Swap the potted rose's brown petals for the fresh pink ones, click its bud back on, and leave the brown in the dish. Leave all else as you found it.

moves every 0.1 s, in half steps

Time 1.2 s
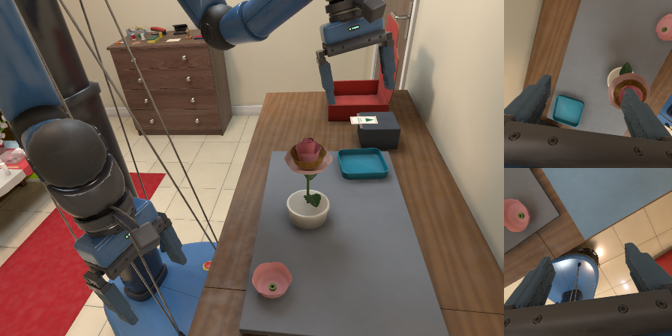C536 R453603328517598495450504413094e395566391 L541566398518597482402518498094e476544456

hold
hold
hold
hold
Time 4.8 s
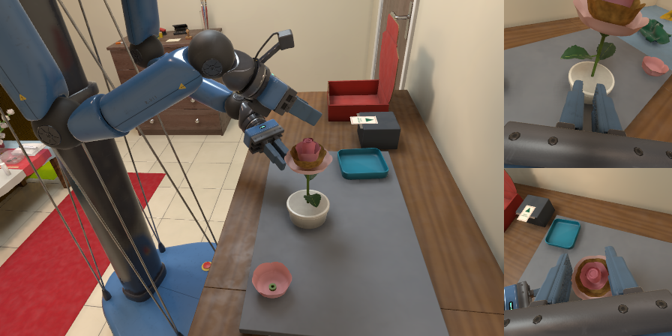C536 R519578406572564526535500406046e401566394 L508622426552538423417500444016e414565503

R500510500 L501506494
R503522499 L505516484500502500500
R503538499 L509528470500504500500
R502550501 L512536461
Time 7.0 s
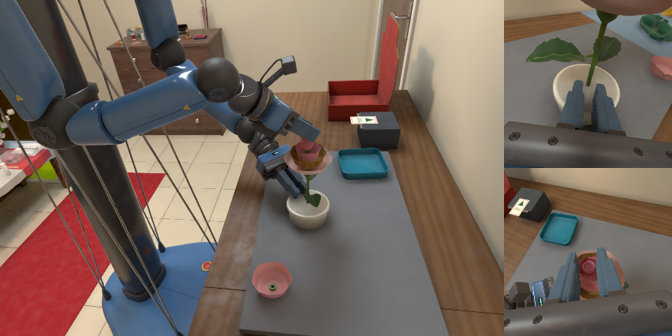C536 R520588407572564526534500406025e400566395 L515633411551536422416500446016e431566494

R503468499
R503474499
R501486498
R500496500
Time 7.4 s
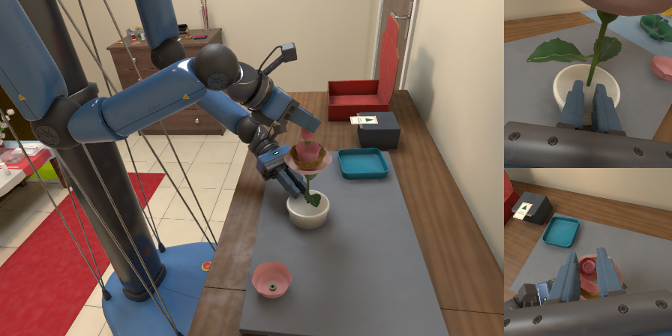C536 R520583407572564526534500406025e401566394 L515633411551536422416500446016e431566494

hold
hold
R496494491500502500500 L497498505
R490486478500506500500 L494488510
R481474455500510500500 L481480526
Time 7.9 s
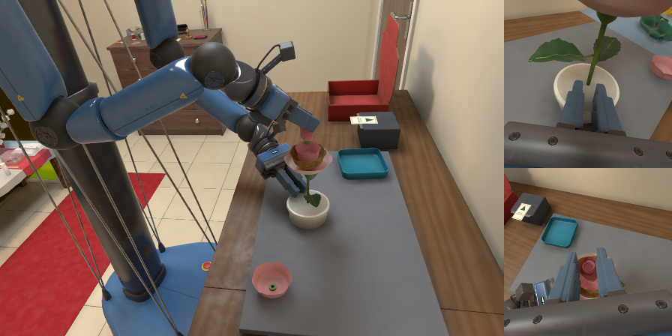C536 R519582405573564525533500405025e400566394 L515632412550537422416500446016e429567495

R471466433500514500500 L470476545500502500540
R474472413500518500500 L465466553502504501540
R485484402500522500500 L468450551505506503540
R496504408500522500500 L482430533510510504540
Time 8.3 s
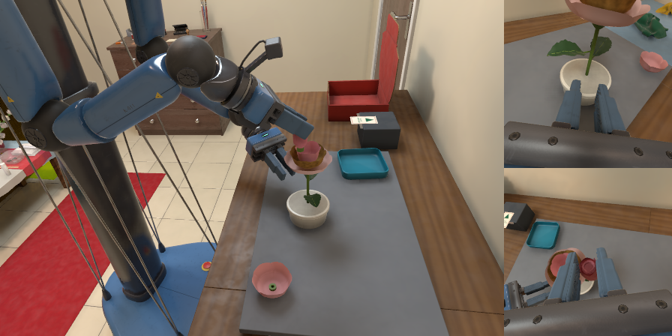C536 R514576387575564515520500402025e397566393 L508624422548540421415500448029e417565502

R503528422500518500500 L498414515515514507535
R507560443500512500500 L512408496518518509500
R507586466500508500500 L521410478518522509500
R504600486 L527416460518524509500
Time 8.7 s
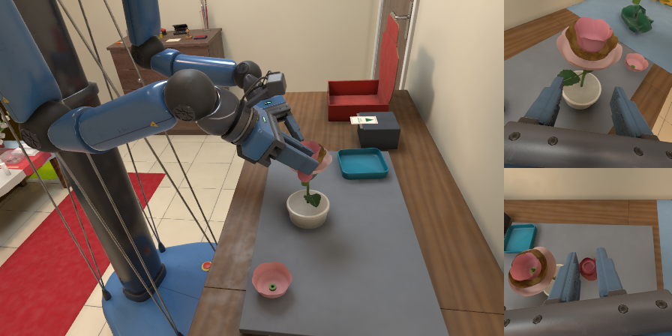C536 R515588374576564508510501401025e396566393 L509604422535552422408501460064e417565501

R503604499 L530424451517524506500
R502604508500498500500 L533432447516522505500
R503604514500496500500 L530442451513520506500
R503604514500496500500 L520458463511516505500
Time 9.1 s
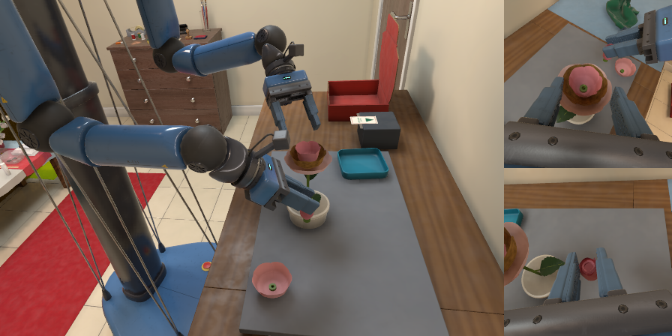C536 R516611375576564509511500401025e395566393 L516589411519562424403500476064e435566492

R503600511500496500500 L512474477506510501500
R501592510 L505488489502504501500
R499578509497498501500
R499554506 L499498502
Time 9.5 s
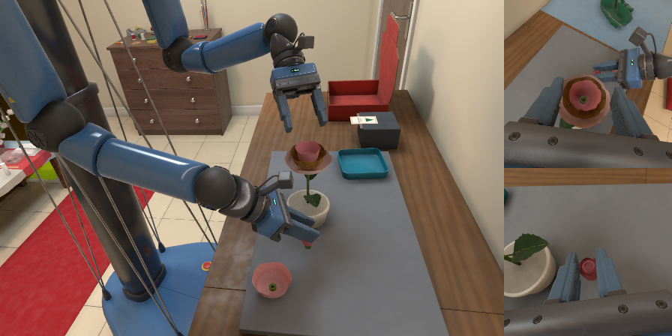C536 R517632377576564510513500401025e400566392 L518586408515565426402500480064e440566489

R499530502500500500521
R498514499
R498506499
hold
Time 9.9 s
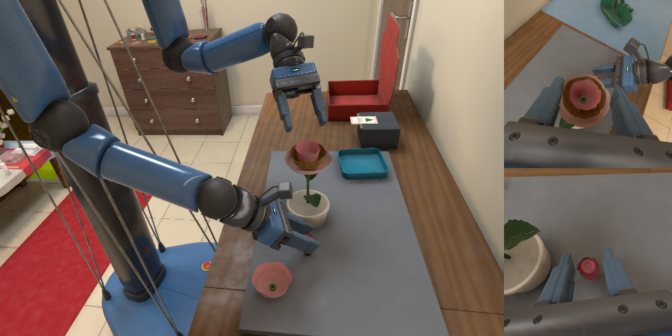C536 R516636377576564510513500401039e402566392 L518586408515565425402500480064e440566489

hold
hold
hold
hold
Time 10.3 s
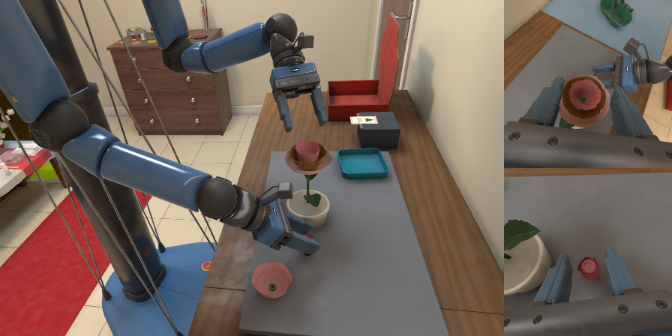C536 R516636377576564510513500401046e402566392 L518586408515565425402500480064e440566489

hold
L501510494
L501522487
L503534480
L504542479
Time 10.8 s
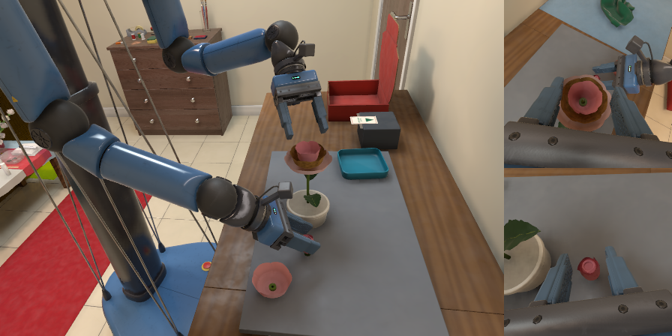C536 R516636377576564510513500401046e402566392 L518589406515565425402500480064e441566489

L502536485
L501524491
hold
L500502500
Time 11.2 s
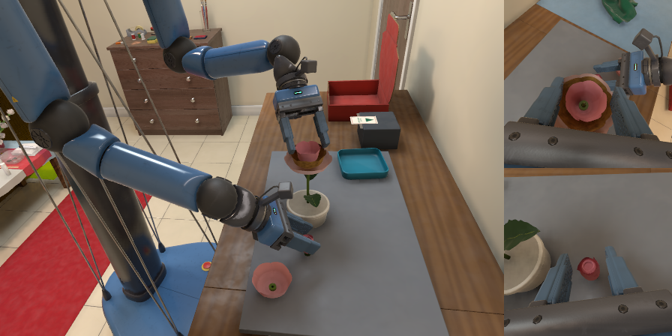C536 R517636377576564510513500401046e402566392 L518596403515565425402500480064e441566488

hold
L500500500500500500473
L500500500
hold
hold
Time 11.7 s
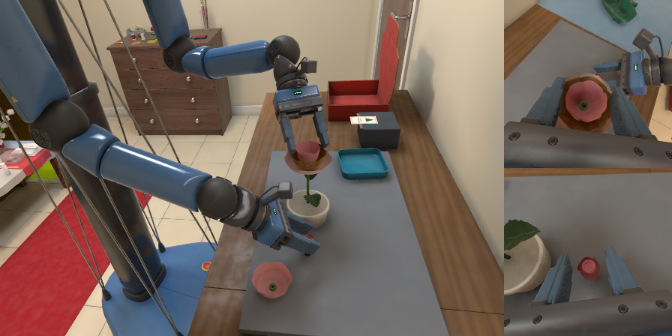C536 R516636377576564510513500401046e402566392 L518597403515565425402500480061e441566488

hold
hold
hold
hold
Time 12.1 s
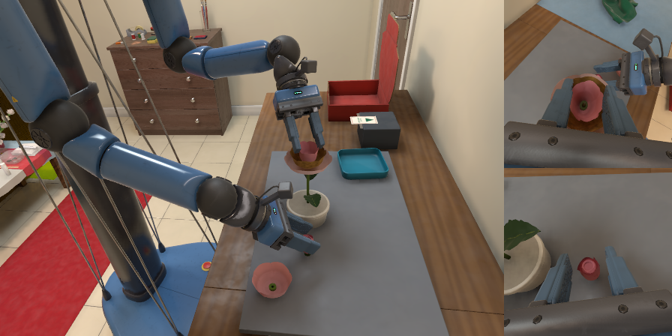C536 R516636377576564510513500401046e402566392 L519597403515565425402500480040e441566488

hold
L500500500500500500496
hold
L500494500
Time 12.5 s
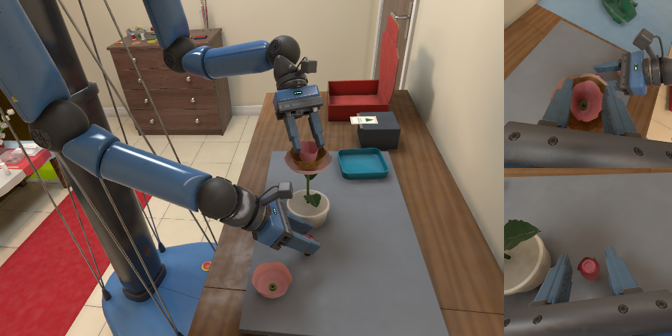C536 R516636377576564510513500401046e402566392 L519596403515565425402500480040e441566488

L500482500
L500468500
L500456500
L500454507500498500500
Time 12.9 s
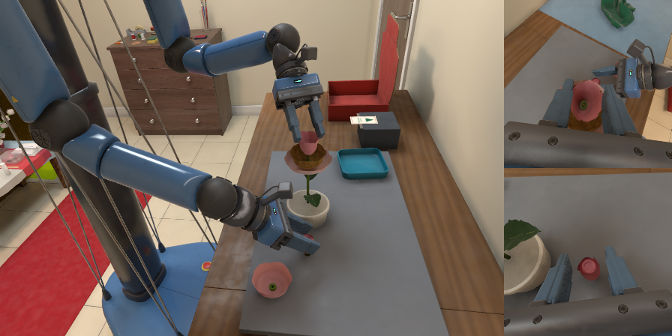C536 R516636377576564510513500401046e402566392 L519589404515565425402500480039e442565488

L505460519500494500500
L511472542500486500500
L520486571500476500500
L522510586500470500500
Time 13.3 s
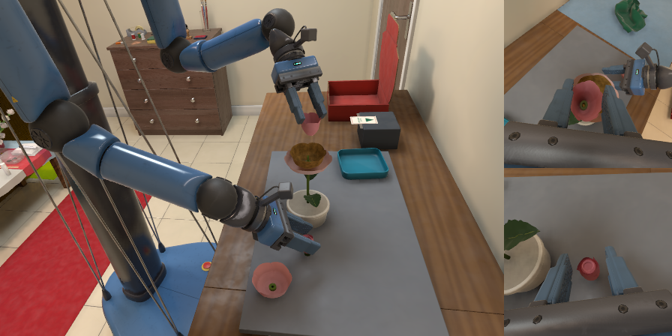C536 R517636377576564510513500401046e402566392 L522584415525565428406500466039e439566491

L525538586500466500500
L524564571501468498500
L520586555501472498500
L518598544500474500500
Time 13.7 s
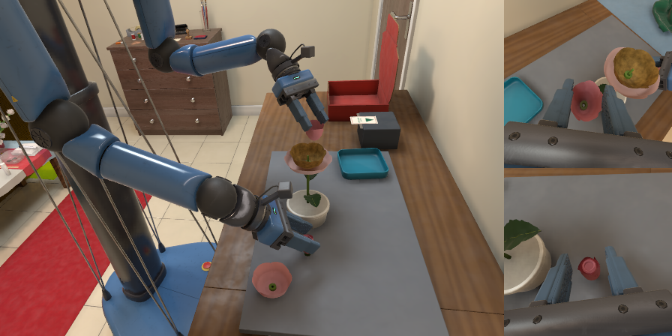C536 R516636377576564510513500401046e402566392 L527600430541565436416500446039e429567495

L514602534500476500500
L513604529502478501500
L514604527503480499500
L512600526501482498500
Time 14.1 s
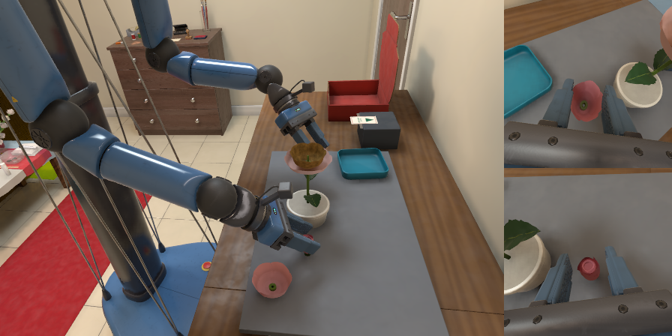C536 R516636377576564510513500401046e402566392 L530620436550565443424500435039e427566496

L508592521500486500500
L504570512500492500500
L500546504
L500524500500498500525
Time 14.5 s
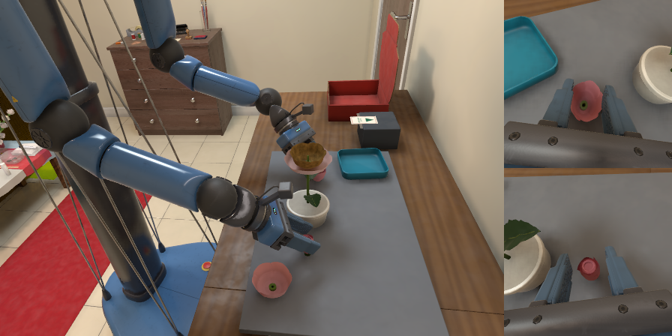C536 R517636377576564510513500401046e402566392 L531637439554565446429500429039e430567495

hold
L498502499
hold
hold
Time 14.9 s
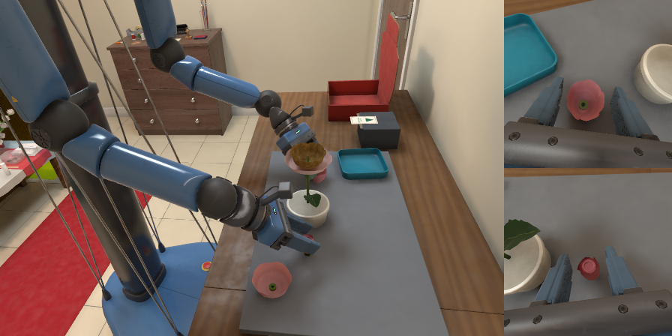C536 R516636377576564510513500401046e402566392 L531637439554565446430500429064e430567495

hold
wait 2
R498490499 L498488503
R494478499500500500540 L494474506500502500523
R486468496500500500540 L490454505500504500500
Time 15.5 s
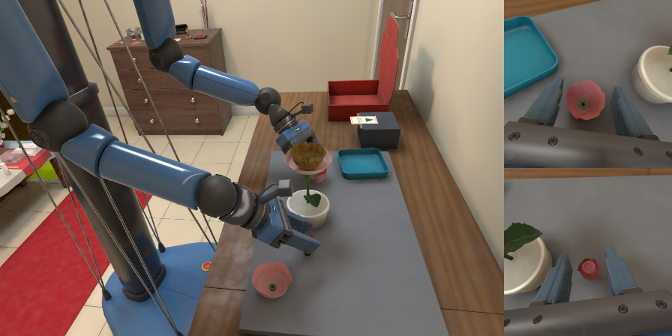C536 R516634377576564510513500401046e400566392 L530635439554565446429500429064e429566496

R477464491500502500540 L486432503500506500500
R464472475500506500540 L481416500500512500500
R450486460500510500534 L480408495500518500500
R437496449500514500500 L480408483498522499500
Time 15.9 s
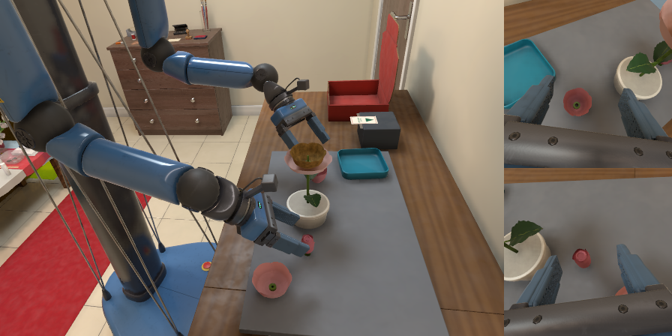C536 R508628372576564507509500400082e392566394 L526617439549565442423500436087e423566497

R431498444500516500500 L479412469498524499500
R435498448501516503500 L481422451498528499500
R446498455499514502500 L482432435498532499500
R462498467500510500500 L482446423500534500500
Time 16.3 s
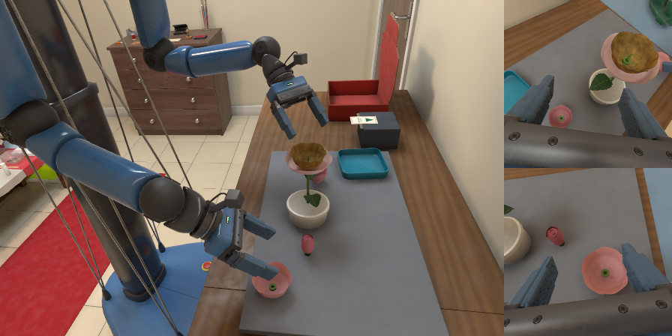C536 R494628360576565498498500400087e383566399 L522599429536564432412500453087e426566497

R477500481500506500500 L482458418500534500500
R489500491 L485466422497530501500
L488472432497526501500
L490480452500520500500
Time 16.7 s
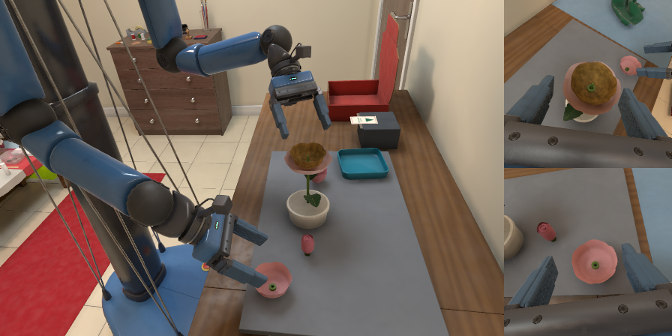C536 R491628358576565496495500400087e381566400 L518592412520564425403500475087e436566492

L492486471500512500500
L496492488
hold
hold
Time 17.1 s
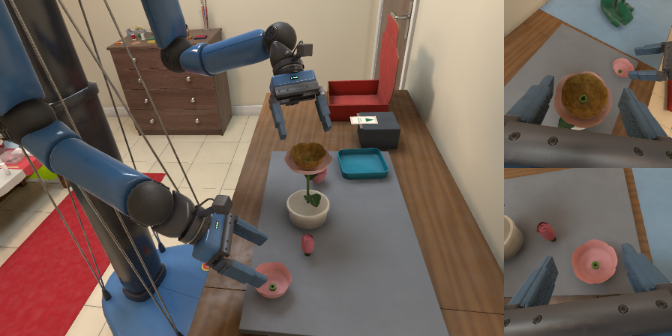C536 R491628358576565496495500400087e381566400 L517590408516564425402500480087e439566490

hold
R504506498 L501510494
R509516496 L504522486
R518528494 L505534480
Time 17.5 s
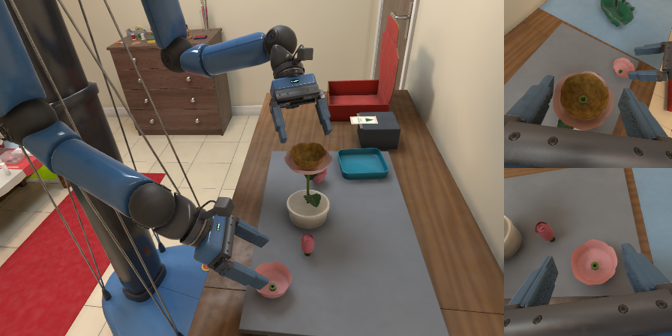C536 R492629358576565496495500400087e382566400 L518592407516564424402500480087e439566490

R524536491 L505542480
R520538494 L504536486
R514532497 L501524494500500500469
R508524498 L501512498
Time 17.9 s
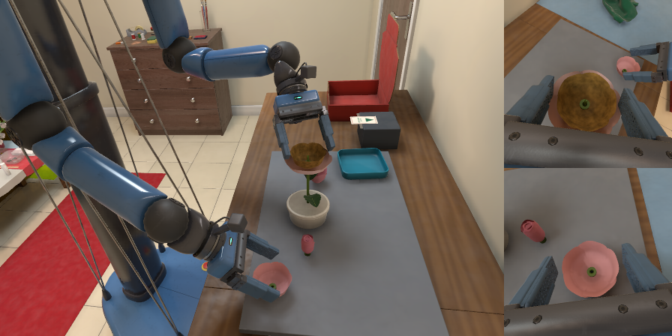C536 R496637356576565496495500400087e389566396 L519600404515564424402500480087e441566489

R502518501
R502508501 L497500501
R500502500
L500500500
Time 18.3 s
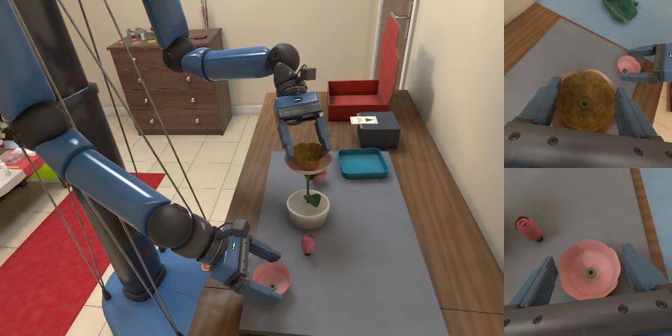C536 R497640356576565496495500400087e390567395 L518600404516564424402500480068e441566489

R500500500500500500469
R500500500
hold
hold
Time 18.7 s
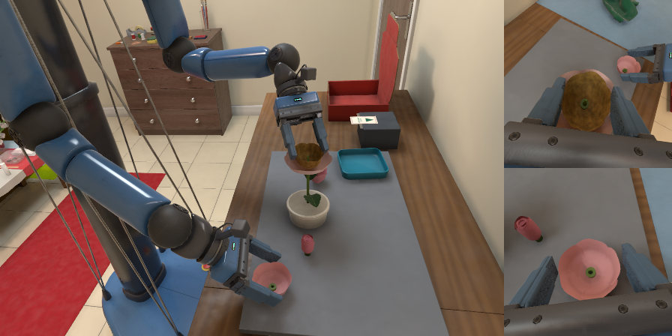C536 R497640356576565496495500400087e390567395 L519600403516564424402500480059e441566489

hold
L500500500500500500496
hold
hold
